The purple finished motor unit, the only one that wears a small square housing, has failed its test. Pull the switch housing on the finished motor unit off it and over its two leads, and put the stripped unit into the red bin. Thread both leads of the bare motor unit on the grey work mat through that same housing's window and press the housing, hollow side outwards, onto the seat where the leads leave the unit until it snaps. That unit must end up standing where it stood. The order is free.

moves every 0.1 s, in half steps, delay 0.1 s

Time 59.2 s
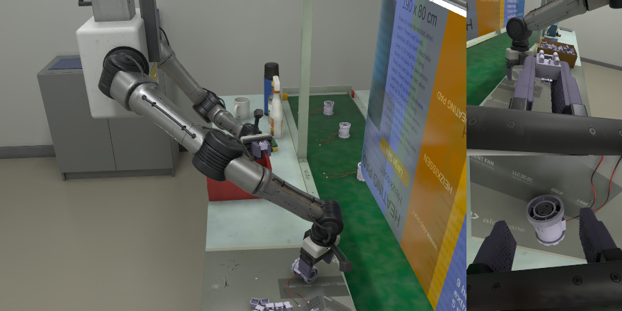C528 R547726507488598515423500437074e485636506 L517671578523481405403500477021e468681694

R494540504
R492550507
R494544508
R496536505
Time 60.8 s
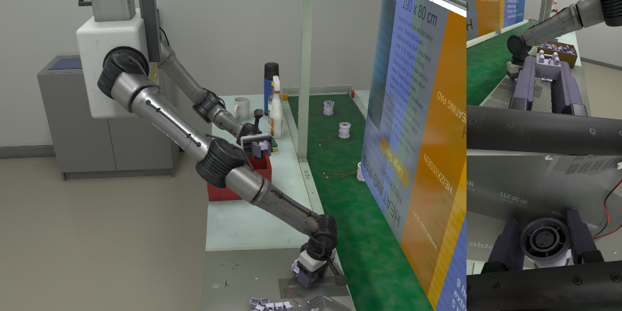C528 R546739508488598515423500437049e486646514 L517671578523481405403500477021e468681694

R500500500500500500490
R500500500500500500490
hold
hold
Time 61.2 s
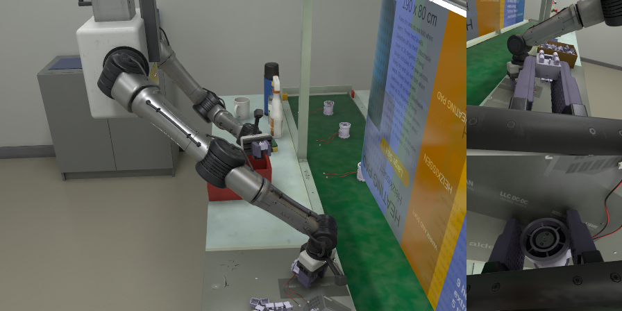C528 R546739509488598515423500437049e486646514 L517671578523481405403500477021e468681694

hold
hold
hold
R500476500
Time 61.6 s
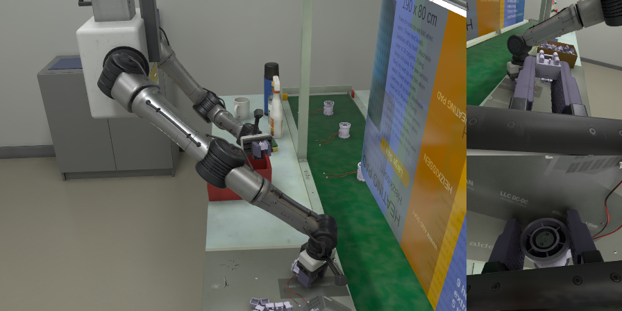C528 R546739509488598515423500437049e486646514 L517671578523481405403500477021e468681694

R500454500499498497500e493452454
R501446498496498494500
R497452501494496490500
R493462505491492482500
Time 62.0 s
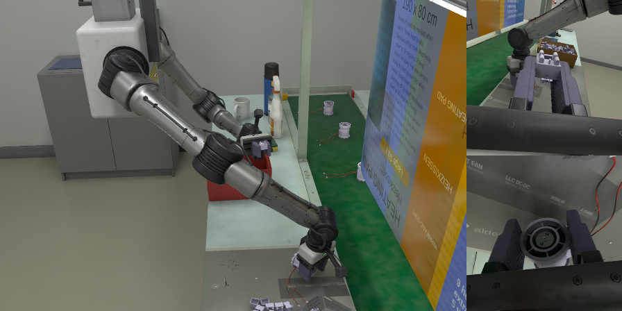C528 R546731508490599513423501436049e484638506 L517671578523481405403500477021e468681694

R492470507488488474500
R492476507485486468500
R493478510482484464500
R491478513480482463500
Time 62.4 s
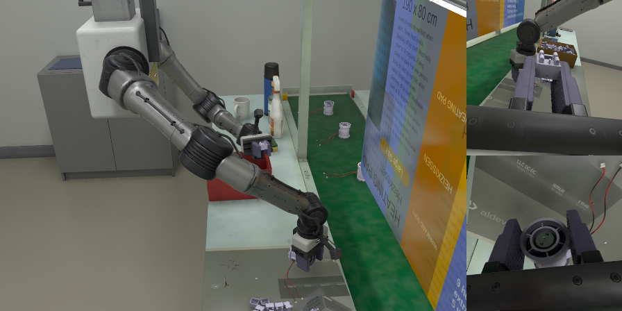C528 R544724510507600504429507430049e478628496 L517671578523481405403500477021e468681694

R489478513480482463500
R490478511481484462500
R490480511481484462500
R492480512481484462500
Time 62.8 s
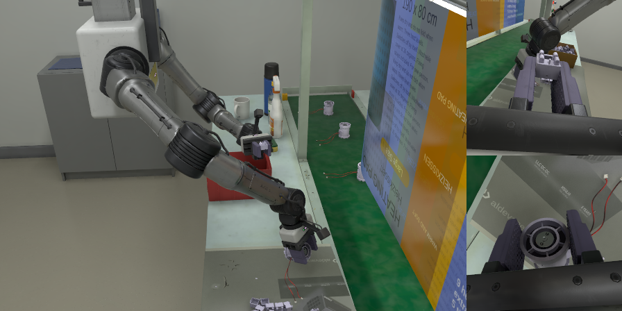C528 R542720512534594492442514420049e471623489 L517671578523481405403500477021e468681694

R492484512479484461500
R492490512479482461500
R491496513479482461500
R491498513478484463500
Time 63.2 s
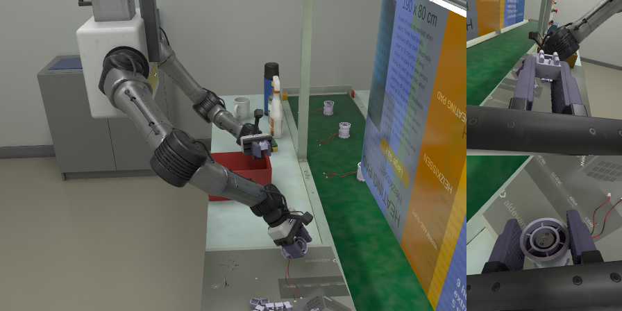C528 R540717515560579485456516412049e463627485 L517671578523481405403500477021e468680694

R491502513481484462500
R491502513481482462500e487528503
R488502514479482461500
R490502515479484461500
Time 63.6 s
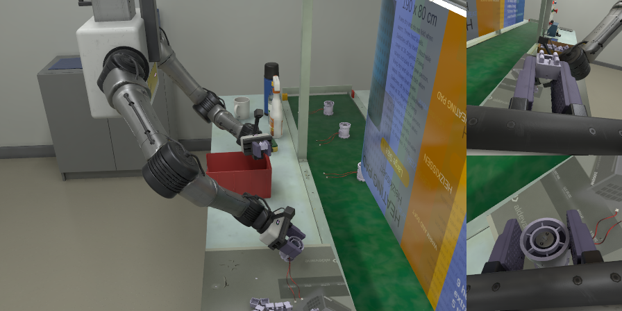C528 R538717518580557484471513405049e459633485 L517671578523481405403500477021e468681694

R488504514480484463500
R488506514481484466500
R489510513484486470500
R493520510488490479500
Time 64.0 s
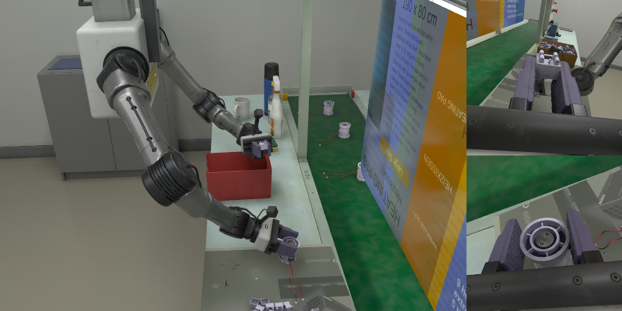C528 R536718521594532487485505401049e457640487 L517671578523481405403500477021e468681694

R495528506493494488500
R498532504496498494500
R500532500
R500528500
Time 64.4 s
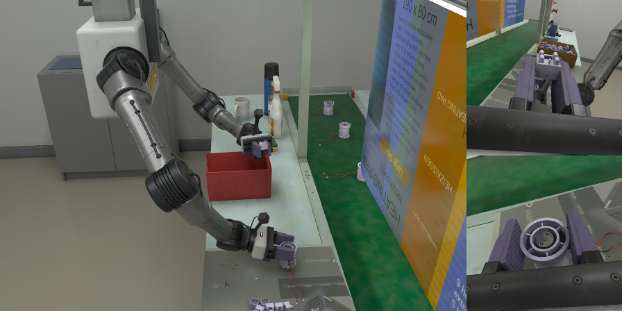C528 R534723522598520491490500400049e458647491 L517671578523481405403500477021e468681694

R500520500500500500525
R500510500
hold
hold
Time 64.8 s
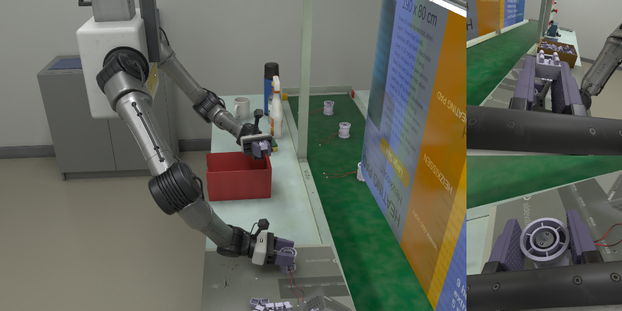C528 R534727522598519491491500400051e459650493 L517671578523481405403500477021e468681694

hold
hold
hold
hold
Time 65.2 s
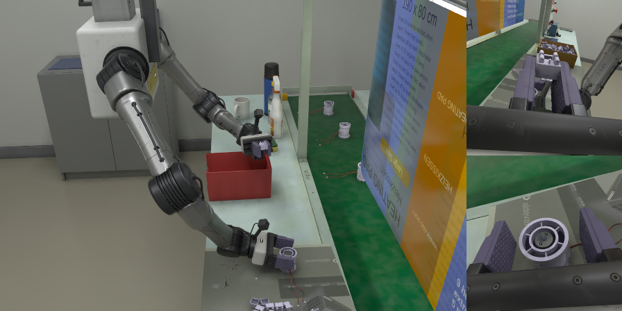C528 R534727522598520491490500400074e459650493 L517671578523481405403500477021e468681694

R479486503
R457470506501502503500
R451468505502506505500
R460474505503512508500e486478482
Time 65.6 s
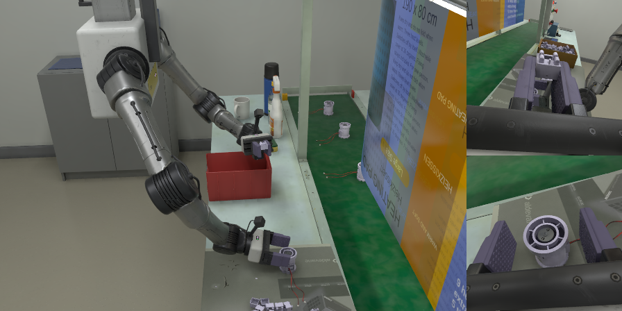C528 R530724523597520490490500401074e456648490 L517671578523481405403500477021e468681694

R475484510505518512500e497486492
R485492513510524516500e504496500
R491500513510530520500
R496504513510534525500
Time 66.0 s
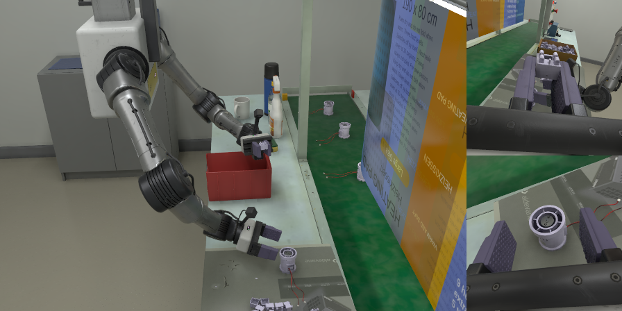C528 R524721525593529479477503403074e455645488 L517671578523481405403500477021e468681694

R499504515512536526500
R499504515513536524500
R497506514511536523500
R497508514510534525500
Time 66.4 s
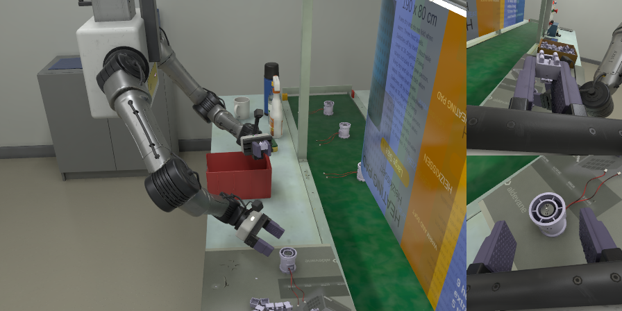C528 R523721528579547460453505412074e458646490 L517671578523481405403500477021e468681694

R499512511509530522500
R504518506507524517500
R508526497505518512500
R510530494504510506500
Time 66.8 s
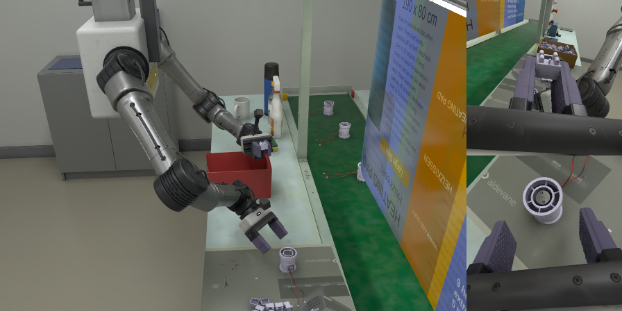C528 R523724530560561449434501425074e463649495 L517671578523481405403500477021e468681694

R506522492501506503500
hold
R500500500
hold
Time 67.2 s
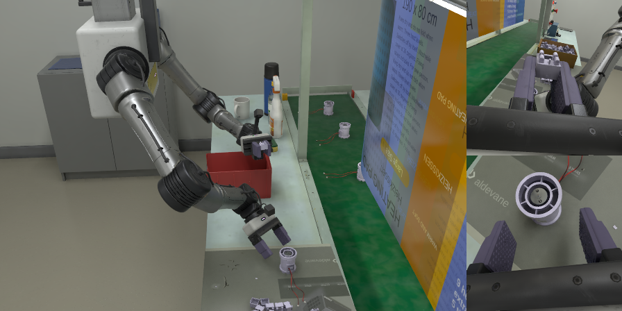C528 R524728529555564446430500428074e464651497 L517671578523481405403500477021e468681694

R501502498
R509514491500498500500
R517528484502496501500
R520532483502496501500
R519528485500496500500
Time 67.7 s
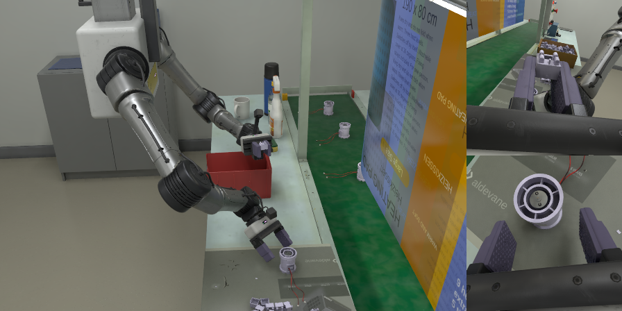C528 R526731527556564447431500427074e464652498 L517671578523481405403500477021e468681694

R515524487e509504509
R512518490
R507510495
hold
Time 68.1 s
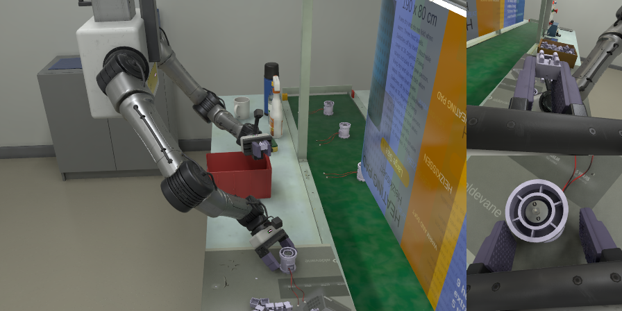C528 R530736524557564448432500426074e466653499 L517671578523481405403500477021e468681694

R500500500
R500498500500500500460
R500498500500500500460
R500500500500500500460
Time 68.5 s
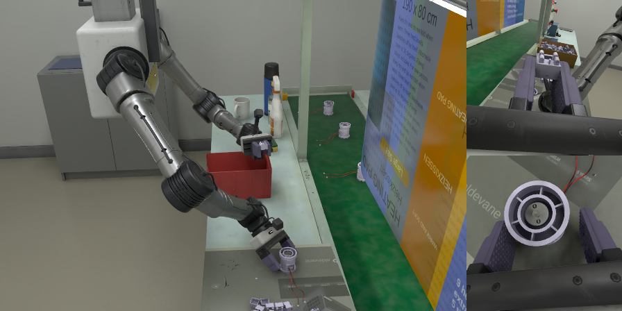C528 R530737524557564448432500426074e466653500 L517671578523481405403500477021e468681694

hold
R500500500500500500460
R500500500500500500460
R500500500500500500460
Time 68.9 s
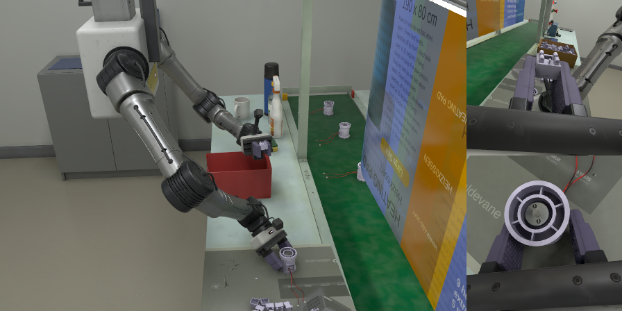C528 R530737524557564448432500426049e466653500 L517671578523481405403500477021e468681694

R500500500500500500460
R500500500500500500490
R500500500500500500490
R500500500500500500490
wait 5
R502478496502500501500
R501454494504500502500
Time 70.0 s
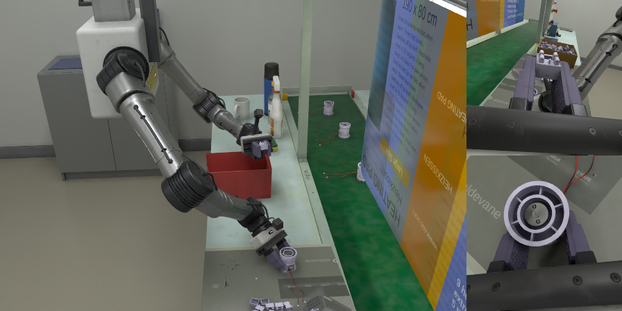C528 R530737524557564448432500426041e466653500 L517671578523481405403500477021e468681694

R503438488508500502500
R503434488512500503500
R503428488516500503500
R504424487520500505500
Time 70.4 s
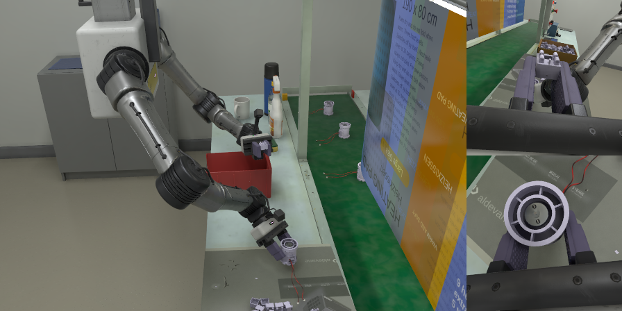C528 R530725522555568452432503426041e463646493 L517671578523481405403500477021e468681694

R503422484522500506500
R504420487522500506500
R504420493520500505500
R501422503518500504500
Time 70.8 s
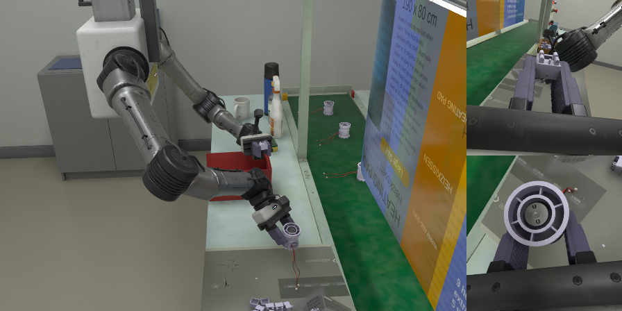C528 R531709519553576463432511427041e458634484 L517671578523481405403500477021e468681694

R497424516514500503500
R494426530512502503500e496466489
R491426545510502503500e508472497
R489426550508500502500
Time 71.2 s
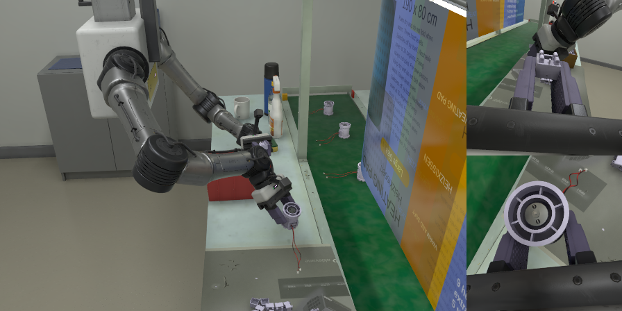C528 R530692522550582472432518429041e455625480 L517671578523481405403500477021e468681694

R487428554506500501500
R487428554505500503500
R489426555505500503500
R489426555506502501500
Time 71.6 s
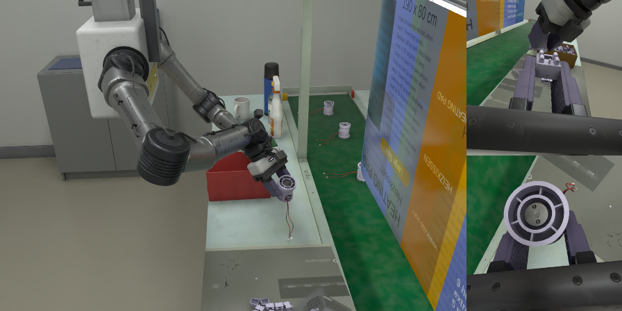C528 R527677534549584476431520430041e457621480 L517671578523481405403500477021e468681694

R489426555506502501500 L501500498
R489428555506500501500 L502500496
R490430553505500503500 L503502490
R489432550505500503500 L504502482
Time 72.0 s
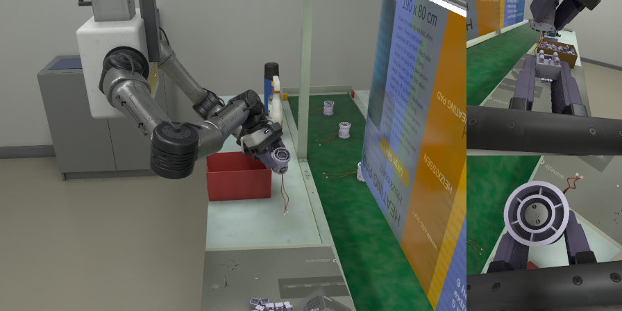C528 R525661545548585479431523432041e463619483 L517671577523481405403500477021e468681694

R490436547506500501500 L507506468
R490440544506500501500 L511506454
R491446540e538480523 L512508444
R493450537504500502500e533476519 L514508440
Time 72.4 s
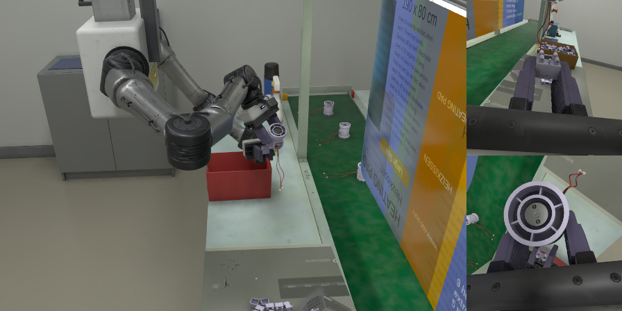C528 R522647555547586483430525433041e471616487 L519672571523481405403500477021e469681687

R493454532505500503500 L514508440
R492458530 L512506444
R493464528504500500500 L510504452
R495468524 L508500461
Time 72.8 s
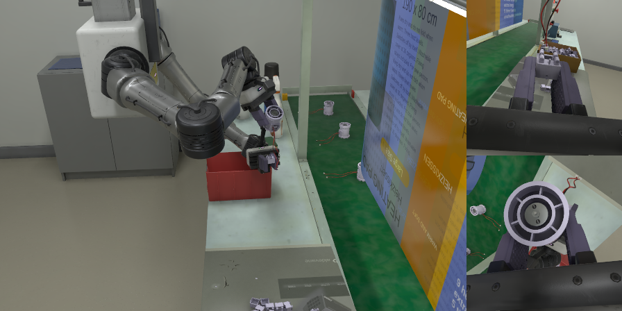C528 R521637562546587485430526434041e478612492 L522674558523481405403500477021e470680673

R497474521 L505496471
R497478516502502501500e513480509 L503492481
R499486511e507482504 L503494490
hold
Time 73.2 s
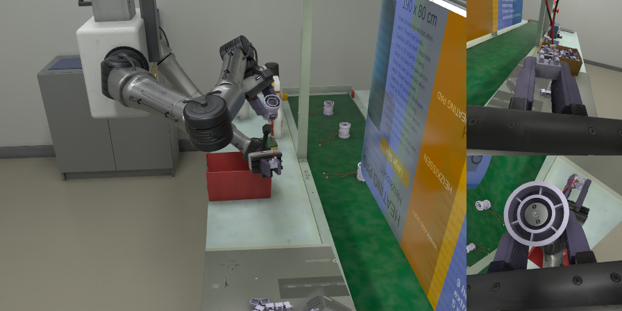C528 R520631567546588487429527435041e482608495 L523673552523481405403500477021e471678666

L500502500
hold
hold
hold
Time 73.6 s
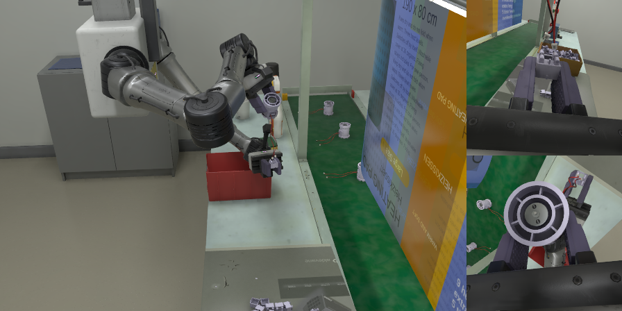C528 R520631567546588487429527435041e482607495 L523673551523481405403500477021e471678666

hold
hold
hold
hold
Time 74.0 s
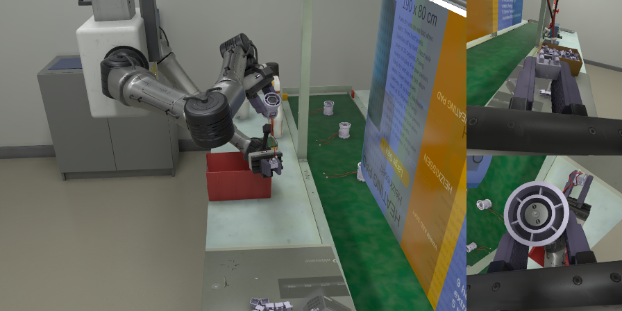C528 R520631567546588487429527435041e482607495 L523673551523481405403500477021e471678666

hold
hold
L500498496494502499500
L500496491488504497500
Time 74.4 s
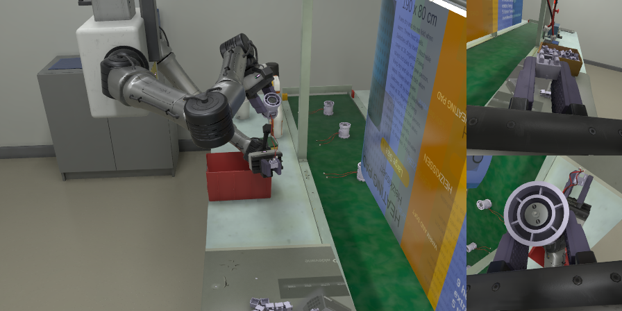C528 R520631567546588487429527435041e482607495 L523673551523481405403500477021e471678666

L499494488484506497500
L501494489484506497500
L501494489486504497500
L501494489487504496500
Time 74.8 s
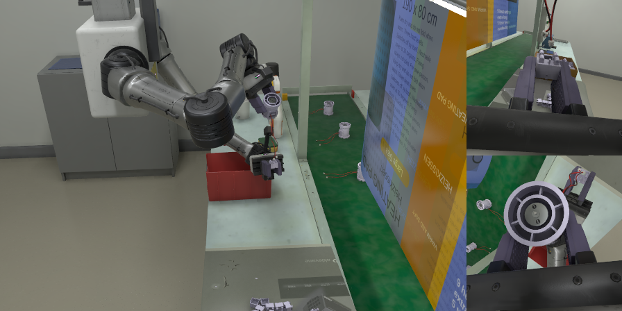C528 R520631567546588487429527435041e482607495 L523672550519471406402500480021e468679660

L500494491487504496500
L501496494487502498500
L499494497494502499500
L500494500
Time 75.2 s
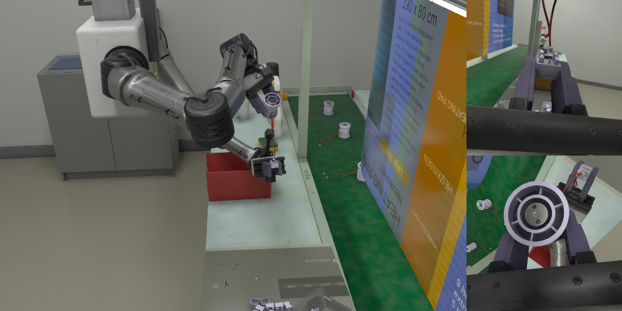C528 R520631567546588487429527435041e482607495 L523671548516461409402501483021e466678653

L502492501
L502494501
L502496501
L504500502
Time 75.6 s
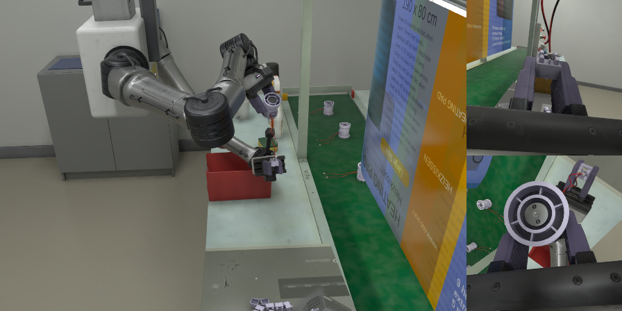C528 R520631567546588487429527435041e482607495 L523670548515461409401501483021e466678654

L505500503
L505500503
L505500503
L507500504
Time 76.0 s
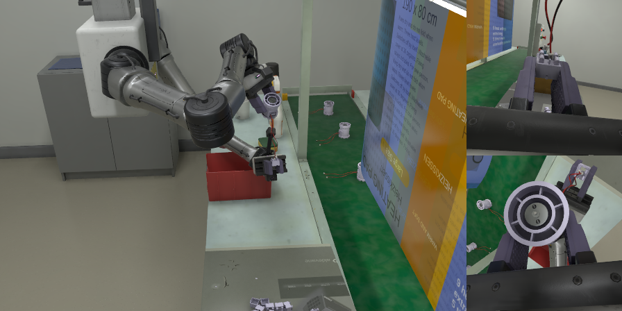C528 R520631567546588487429527435041e482607495 L524670548515461409401501483021e467677654

hold
hold
hold
hold
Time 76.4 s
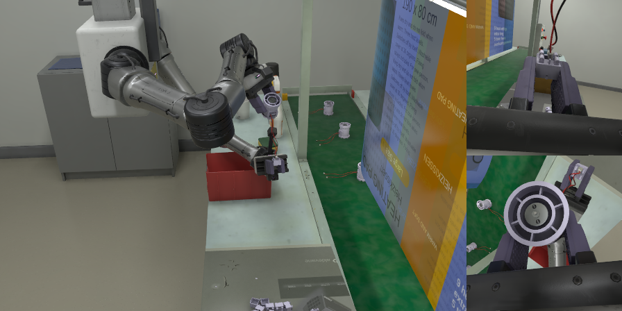C528 R520631567546588487429527435041e482607495 L525670549515461409401501483021e467677654

hold
hold
L499502502
L499502506
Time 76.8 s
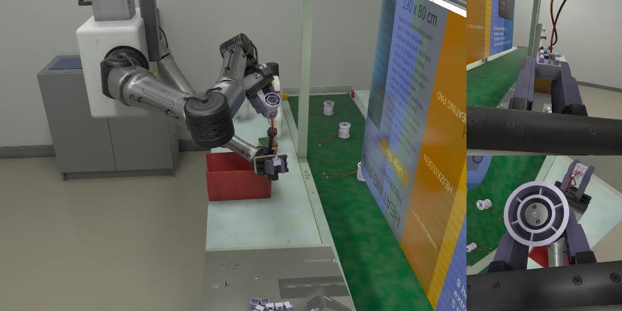C528 R520631567546588487429527435041e482607495 L525670549515461409401501483021e467677654

hold
hold
hold
hold
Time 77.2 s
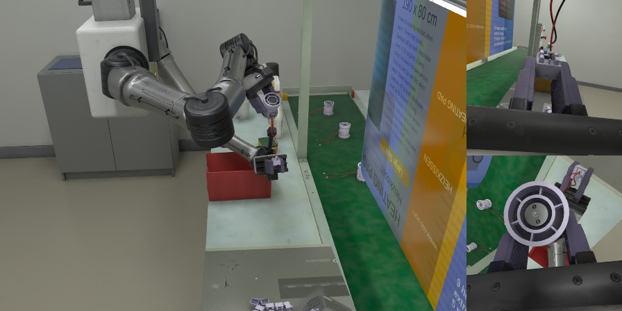C528 R520631567546588487429527435041e482607495 L525670549515461409401501483021e467677655

hold
L500498500
L499494502
L499494502506500501500
L499498502514500503500
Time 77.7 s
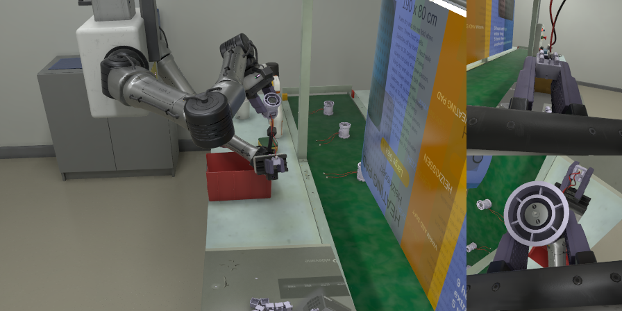C528 R520631567546588487429527435041e482607495 L525669549515461409401501483021e467677655

L502500501519500503500
L500500500519500503500
L500498500516500503500
L499498502514500503500
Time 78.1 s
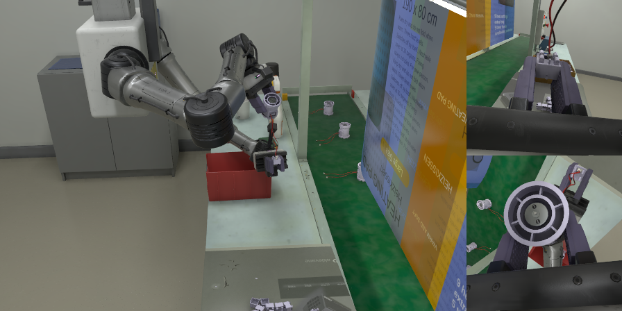C528 R520631567546588487429527435041e482607495 L525669550516472405401501483021e471676661

L499496502508500502500
L499494502
L497492501500500500500
L499492502
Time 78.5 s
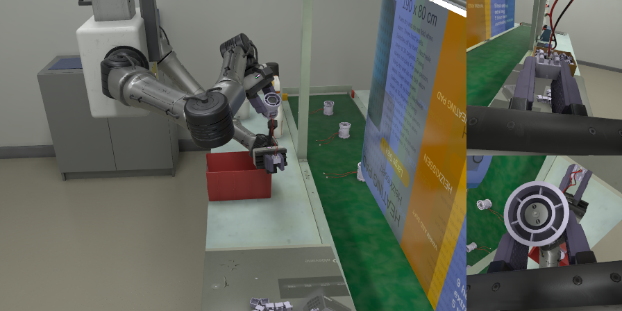C528 R520631567546588487429527435041e482607495 L525668550516479404401501483021e475674664

L501492503
L499492502
hold
hold
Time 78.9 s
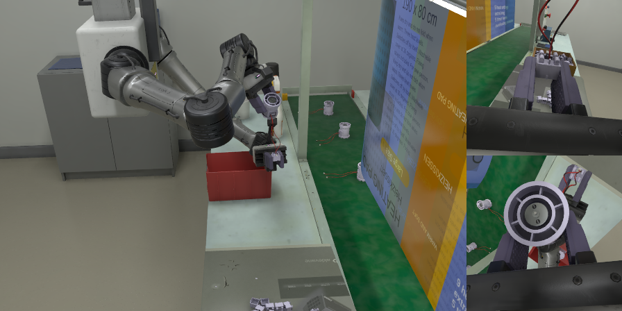C528 R520631567546588487429527435041e482607495 L525666550517479404401501483021e476674665

hold
hold
L500504500
L501506498
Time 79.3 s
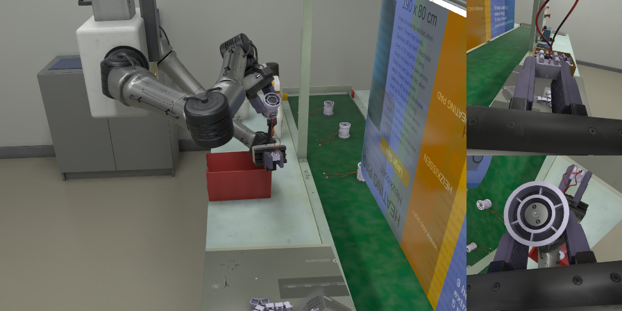C528 R520631567546588487429527435041e482607495 L524666550516479404401501483021e476674666

L501506498
L501506498
L501506498
L501506498
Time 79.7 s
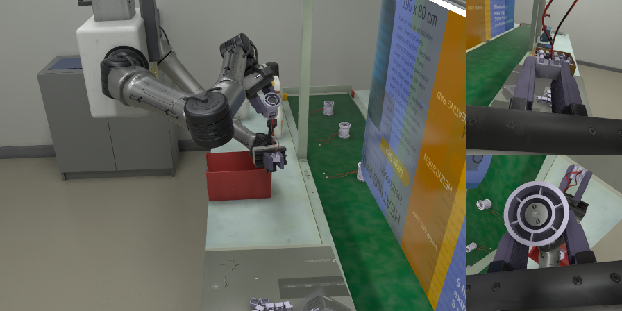C528 R520631567546588487429527435041e482607495 L524668550516479404401501483021e475674665

L501504498
hold
hold
hold
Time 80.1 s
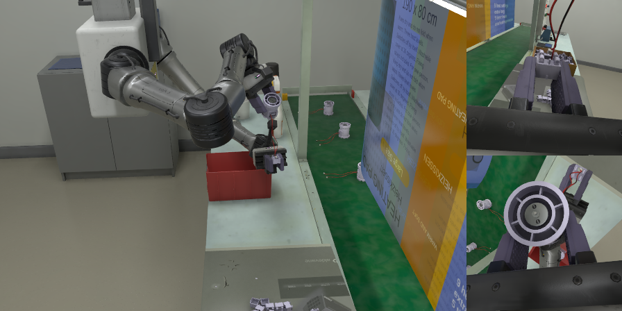C528 R520631567546588487429527435041e482607495 L525669550516479404401501483021e475675664

hold
hold
hold
hold
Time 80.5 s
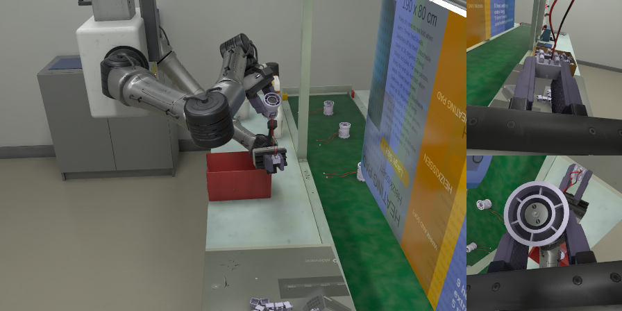C528 R520631567546588487429527435041e482607495 L525668550516479404401501483021e475675664

hold
hold
L499500502
L498500504
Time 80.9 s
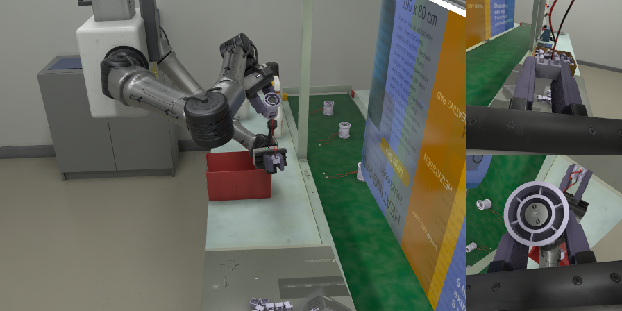C528 R520631567546588487429527435041e482607495 L525668550516479404401501483021e475674664

L496500503
L496500500
L497500496
L498500495
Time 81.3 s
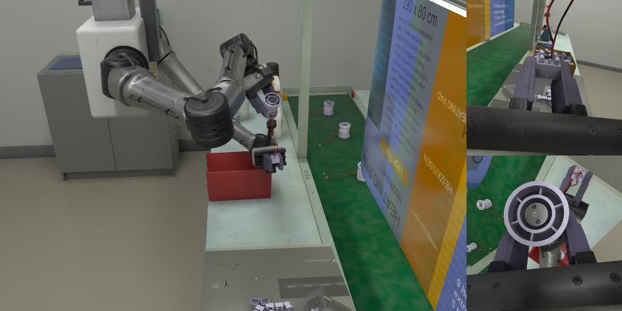C528 R520631567546588487429527435041e482607495 L524668550516479404401501483021e474675665

L502500496
hold
hold
hold
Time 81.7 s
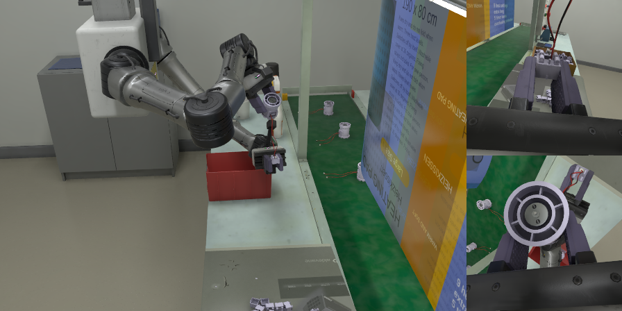C528 R520631567546588487429527435041e482607495 L524669550516479404401501483021e474675664

hold
hold
hold
hold
